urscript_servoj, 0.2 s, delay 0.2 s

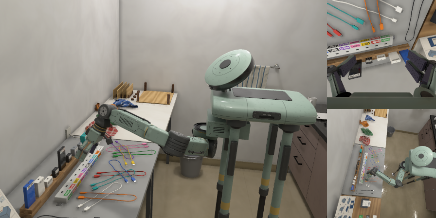R joints -73 111 78 95 -94 -81 -18, 790 219 1027, 42 15 -90, 10 97 21, 120. Torso joints 619. Base. Camera 281 1556 1734, 10 -94 -31, -99 -12 4
servoj([-1.2771, 1.9396, 1.3560, 1.6614, -1.6341, -1.4112, -0.3140])
rq_move(0)
set_torso([0.619])
set_base([0.000, 0.000, 0.0000])

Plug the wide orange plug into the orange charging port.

servoj([-1.2361, 2.0011, 1.4116, 1.4697, -1.8546, -1.5647, -0.2999])
set_torso([0.618])
